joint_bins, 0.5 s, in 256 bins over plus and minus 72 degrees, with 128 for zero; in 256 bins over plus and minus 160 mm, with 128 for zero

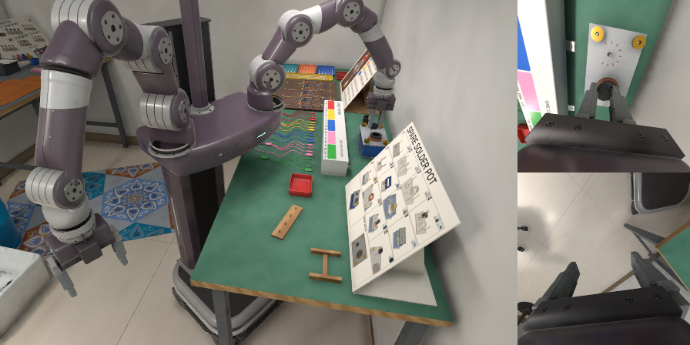R joints 60 13 38 96 0 33 -60, 239 -499 940, 0 0 -100, 0 100 0, 94. L joints 57 33 27 81 1 39 -115, 301 557 914, 1 -1 -100, 84 55 0, 25. Torso joints 722. Base. Camera 756 -555 1482, -57 58 -58, 71 70 0

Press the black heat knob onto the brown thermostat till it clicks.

128 128 128 128 128 128 128 255 137 140 124 116 127 132 121 0 128 128 128 128
